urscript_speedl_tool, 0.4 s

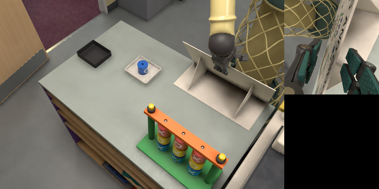R 315 791 696, 33 87 36, -57 49 -66, 46. Camera 1045, -3 82 57, 100 3 0

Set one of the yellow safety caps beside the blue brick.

speedl(in_tool([-0.003, 0.019, -0.148, -0.11, 0.02, 0.35]), a=5)
rq_move(59)
